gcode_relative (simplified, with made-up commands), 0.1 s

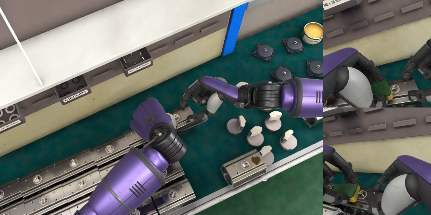R 854 -133 117, 5 71 -70, 100 -7 -1, 20, tips 28 50 217, 27 115 219, 11 77 116, -18 73 103, -38 71 94. L 859 -25 136, 9 -28 -96, -98 -19 -3, 44, tips 26 -43 219, 42 -113 220, 11 -114 220, -17 -71 113, -37 -69 102. Camera 420 196 1322, 38 -18 -91, -50 -87 -3

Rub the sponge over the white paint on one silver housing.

T1 G91 G1 X0.0 Y0.0 Z0.0 A0.0 B0.0 C0.0 S16.9
T2 G91 G1 X2.8 Y-0.5 Z-0.4 A0.0 B0.0 C0.0 S28.8
